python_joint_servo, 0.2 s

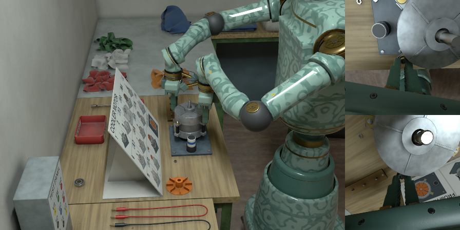R joints 83 9 -87 67 110 -103 -75, 543 -31 116, -1 0 -100, 26 97 0, 9. L joints 68 23 -73 104 107 -123 102, 434 70 117, 1 -1 -100, -26 -96 0, 9. Torso joints 329. Base. Camera 635 1354 946, -5 -84 -53, -100 7 -1
right.servo_j([1.451, 0.153, -1.515, 1.167, 1.912, -1.802, -1.302])
right.gripper.move(0.009)
left.servo_j([1.185, 0.406, -1.283, 1.807, 1.863, -2.146, 1.772])
left.gripper.move(0.009)
torso.move(0.329)
base.move(0.000, 0.000, 0.000)

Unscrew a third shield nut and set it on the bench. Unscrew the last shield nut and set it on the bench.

right.servo_j([1.457, 0.155, -1.526, 1.168, 1.917, -1.791, -1.180])
right.gripper.move(0.024)
left.servo_j([1.176, 0.407, -1.272, 1.807, 1.863, -2.155, 1.644])
left.gripper.move(0.024)
